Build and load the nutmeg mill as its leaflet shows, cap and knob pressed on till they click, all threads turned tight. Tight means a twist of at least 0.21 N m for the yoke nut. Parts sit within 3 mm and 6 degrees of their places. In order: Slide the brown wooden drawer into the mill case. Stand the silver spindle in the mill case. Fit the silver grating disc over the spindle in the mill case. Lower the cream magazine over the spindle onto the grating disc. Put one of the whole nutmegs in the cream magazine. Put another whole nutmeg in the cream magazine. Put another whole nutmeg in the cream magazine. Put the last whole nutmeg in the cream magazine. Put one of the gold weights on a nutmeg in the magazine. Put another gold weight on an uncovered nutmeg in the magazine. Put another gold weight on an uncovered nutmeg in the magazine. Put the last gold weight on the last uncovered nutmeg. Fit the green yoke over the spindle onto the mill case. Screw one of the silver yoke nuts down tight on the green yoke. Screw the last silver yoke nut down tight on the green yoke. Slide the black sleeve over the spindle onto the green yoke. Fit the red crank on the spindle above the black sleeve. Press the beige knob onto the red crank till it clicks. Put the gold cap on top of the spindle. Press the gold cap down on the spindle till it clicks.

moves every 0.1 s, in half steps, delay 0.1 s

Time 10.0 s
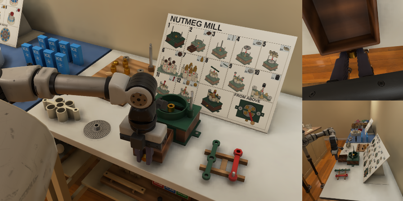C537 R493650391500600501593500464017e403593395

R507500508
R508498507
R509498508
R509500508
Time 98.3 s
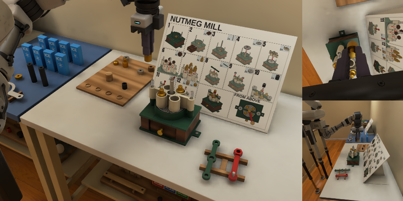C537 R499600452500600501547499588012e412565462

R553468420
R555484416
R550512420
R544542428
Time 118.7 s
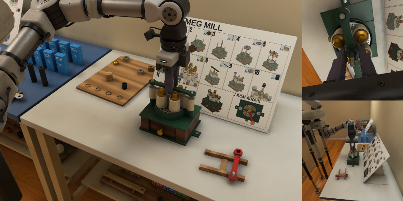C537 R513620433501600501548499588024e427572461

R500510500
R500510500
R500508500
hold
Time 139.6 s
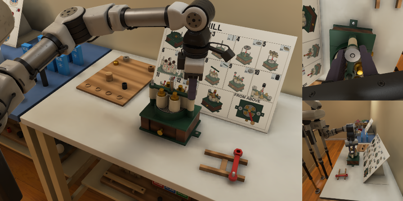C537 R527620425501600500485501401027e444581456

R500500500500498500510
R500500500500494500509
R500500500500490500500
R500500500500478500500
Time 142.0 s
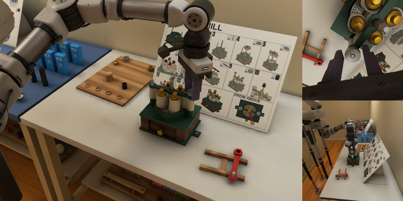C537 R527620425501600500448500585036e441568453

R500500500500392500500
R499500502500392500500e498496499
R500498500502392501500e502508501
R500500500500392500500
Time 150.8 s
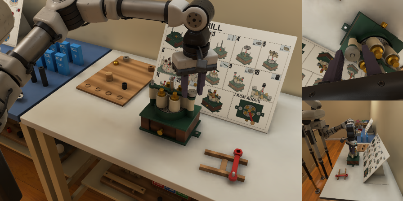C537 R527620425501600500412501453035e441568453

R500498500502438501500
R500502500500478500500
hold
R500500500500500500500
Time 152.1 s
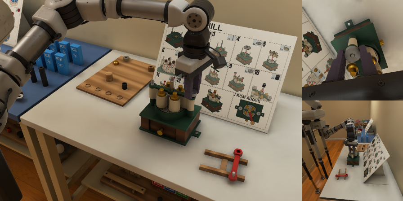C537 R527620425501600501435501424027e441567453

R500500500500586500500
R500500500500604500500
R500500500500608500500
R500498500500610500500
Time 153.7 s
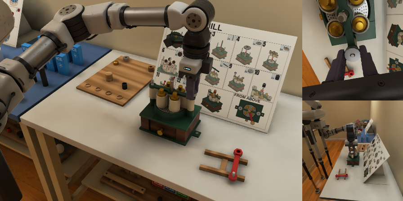C537 R527620425501600500561499579027e444581456

R500498500500608500500e498492499
R500498500500610500500
R500498500500610500500
R500498500501608498500
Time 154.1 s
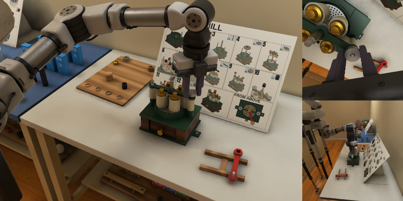C537 R527620425501600500600499510027e444581456

R500498500501608498500e496490500
R500498500500610500500e495480497
R500498500500610500500
R500498500501610498500
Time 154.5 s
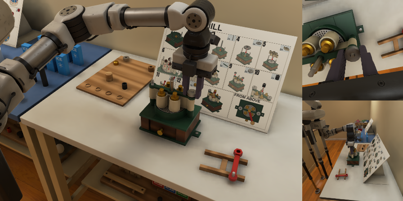C537 R527620425501600500575500434027e444580456

R500498500501610498500
R500498500500608500500
R500498500500602500500
R500498500500564500500
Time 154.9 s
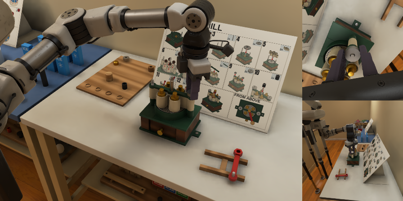C537 R527620425501600500504500400027e444583456

R500498500500522500500
hold
hold
R500498500500498500510
R500498500500496500508
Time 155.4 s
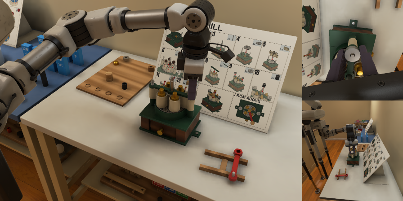C537 R527620425501600500485501401027e444584456

R500498500500490500500
R500498500500478500500
R500500500500444500500
R500502500500412500500e490466497
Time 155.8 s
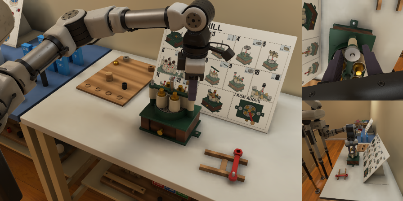C537 R527620425501600500499500400035e444583456

R500502500500396500500
R500498500500392500500e491468495
R500500500498392499500
R500500500498394499500
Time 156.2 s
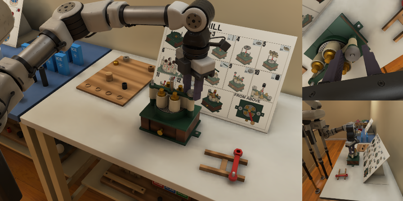C537 R527620425501600501569500428035e442575455

R500500500500394500500e499492497
R500500500500392500500
R500500500500392500500
R500500500500394500500
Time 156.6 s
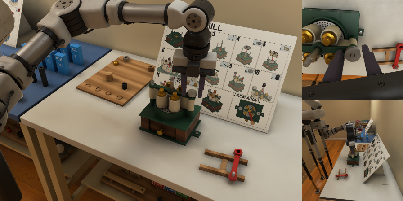C537 R527620425501600501600499500035e442572454

R500500500500394500500
R500500500498392499500
R500500500498392499500e497490498
R500500500500394500500e501506503
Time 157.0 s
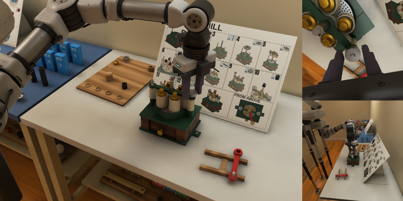C537 R527620425501600500569499572035e441568453

R500500500500394500500e502510504
R500500500500392500500
R500500500500392500500e502504501
R500498500500392500500
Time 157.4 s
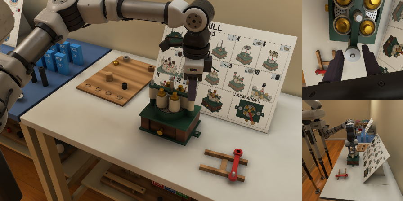C537 R527620425501600501496499600035e441569454

R500500500500392500500e499492497
R500500500500394500500e502504501
R500500500500394500500e502506501
R500500500500400500500
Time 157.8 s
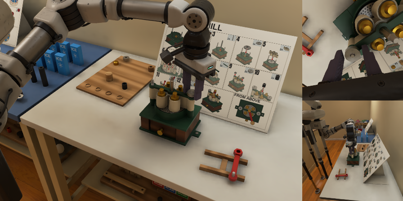C537 R527620425501600501425500567035e441569454

R500500500500438500500
R500500500500478500500
hold
hold
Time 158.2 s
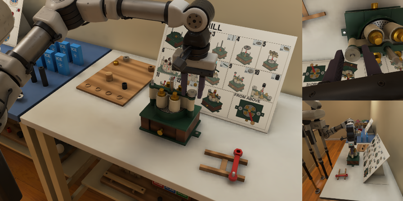C537 R527620425501600501406501534035e441568453

hold
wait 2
R500502500
hold
hold
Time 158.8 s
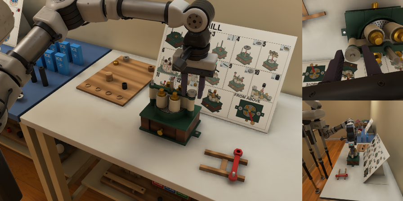C537 R528620425501600501406501534035e441568453

hold
R500500500500500500465
hold
hold
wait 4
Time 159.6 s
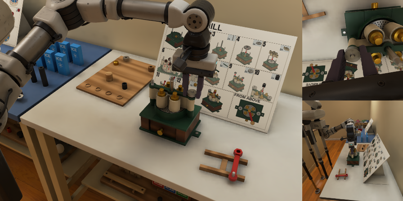C537 R528620425501600501406501534027e441568453

hold
R500500500500522500500
R500500500500562500500
R500500500500592500500
R500500500500600500500
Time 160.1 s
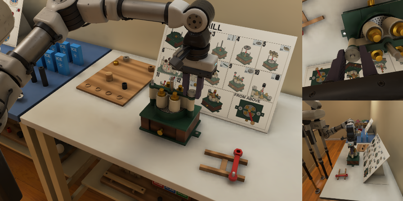C537 R527620425501600501421500561027e441570454

R500500500500602500500
R500500500500602500500
R500500500500602500500
R500500500500602500500
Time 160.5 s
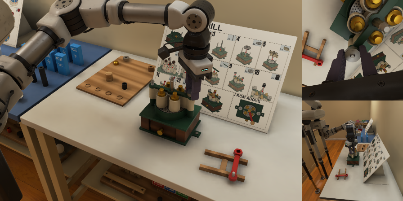C537 R527621425501600501485500599027e442575455

R500500500500588500500
R500500500500566500500
R500500500500552500500
R500500500500548500500
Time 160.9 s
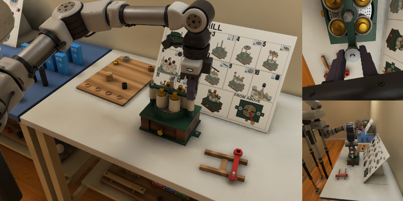C537 R527621425501600501543499590027e443578456

R500500500500546500500
R500500500500546500500
R500500500500546500500
R500500500500546500500
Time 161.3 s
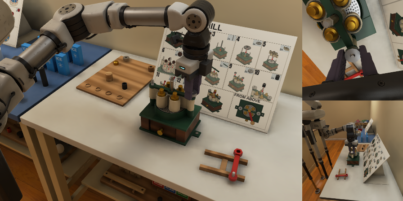C537 R527621425501600500571499570027e443579456

R500498500500546500500
R500498500500546500500
R500498500500546500500
R500498500500546500500
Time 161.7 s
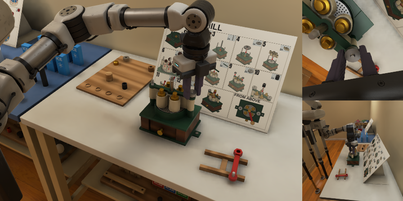C537 R527621425501600500591499541027e443581456

R500498500500546500500e497486498
R500498500500546500500
R500498500500540500500
R500498500500528500500
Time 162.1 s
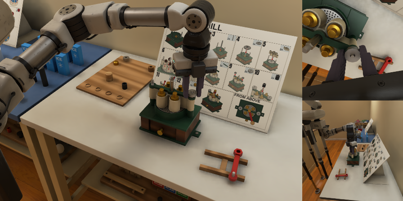C537 R527621425501600500600499509026e443580456

R500500500500496500500
hold
hold
hold
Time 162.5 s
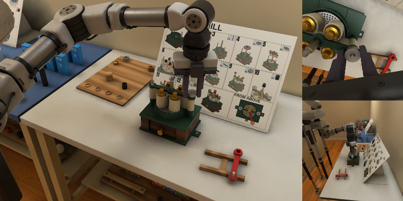C537 R527621425501600500600499507026e443580456

hold
hold
R500500500500506500500
R500500500500514500500
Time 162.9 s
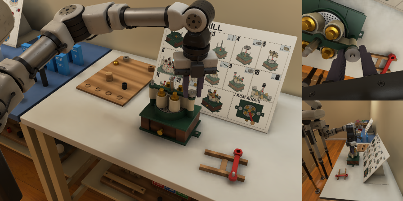C537 R527621425501600500600499507026e443580456

R500500500500514500500
hold
hold
R500500500500504500514
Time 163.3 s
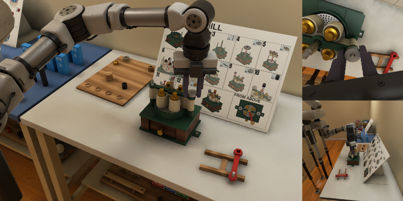C537 R527621425501600500600499502026e443580456

hold
hold
hold
hold
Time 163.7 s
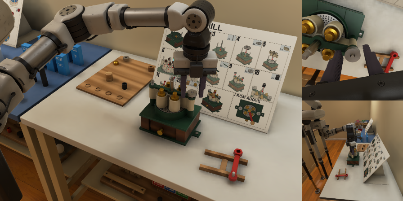C537 R527621425501600500600499500040e443580456

hold
R500496500
R499480502
R498458503
R489436512
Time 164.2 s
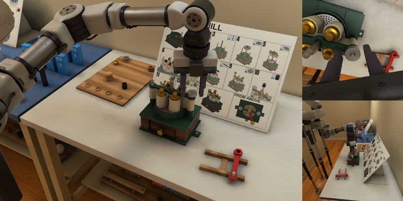C537 R527618425501600500600499500040e443578455

R476424526
R458438550500502500500
R442464568500504500500
R434494575500504500500
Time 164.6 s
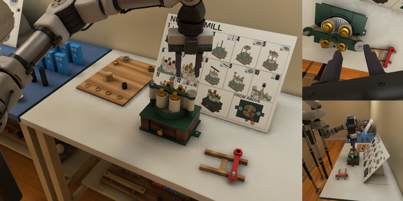C537 R520604433501600500600499499040e434572458

R435516578500504500500e420502530
R438530580500504500500e422498524
R441534579500506500500e425508522
R445536579500506500500
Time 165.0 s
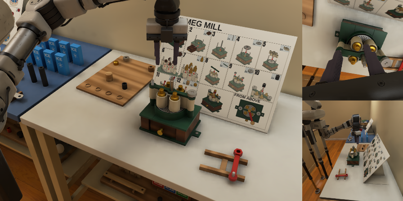C537 R506608450501600500600499495040e417574464

R446538582500506500500
R448538583500506500500
R451536585502506501500
R453536586502506501500
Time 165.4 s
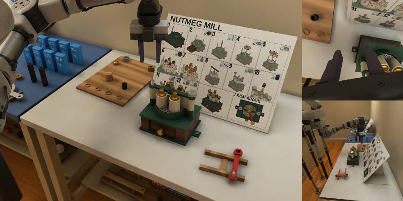C537 R495616468501600500600499491040e404580467

R456538585500506500500
R458538589500506500500
R462538591500506500500
R464536590502506501500
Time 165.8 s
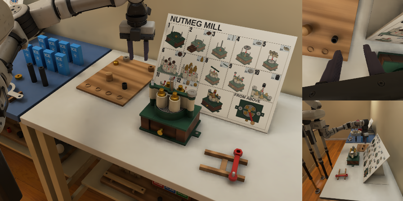C537 R485624488501600500599499486040e397585469

R466536591502506501500
R468536592
R470538593500504500500
R472538592500506500500
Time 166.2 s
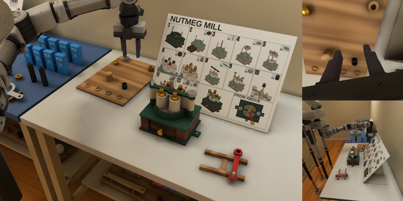C537 R478632508501600500598499482040e397590469

R476538594502506501500
R480536592
R483534587503502499500
R487528571503502499500
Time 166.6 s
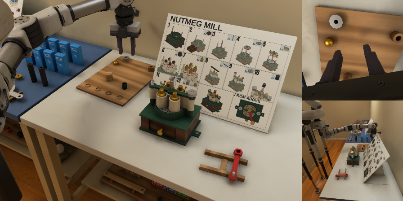C537 R472640528501600500598499479040e405593469

R493520552
R500510528502502501500
hold
hold
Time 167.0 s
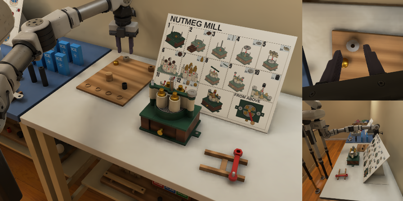C537 R471643538501600501597500477040e411594469

R500498500
R500502500
R500520500
R500536500
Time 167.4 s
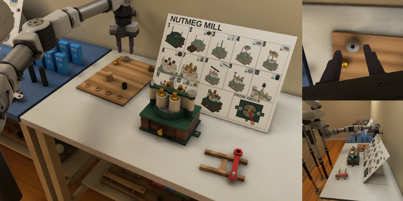C537 R471644538501600501597500477040e411595469

R500542500
R500536500
R500520500
hold
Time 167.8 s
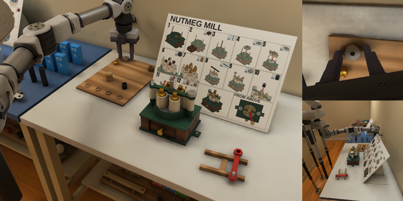C537 R471652538501600501597500477040e410599469

hold
R500500500500500500460
hold
hold
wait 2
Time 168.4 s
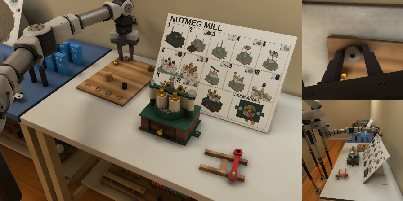C537 R471652538501600501597500477027e410599469

hold
R498496499
R500478496500498500500
R503460486500494500500
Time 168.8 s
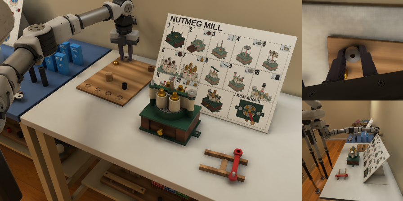C537 R471652538501600501597500477026e410598469

R513450457500482500500
R522448430500470500500
R526452411498458499500
R528458403498448499500
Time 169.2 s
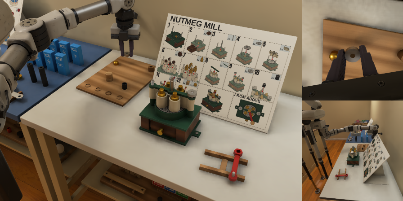C537 R474641527501600502600500494026e402593470

R529462401498440499500
R530464400498434499500
R529462401498430499500
R528462403498428499500e495482497
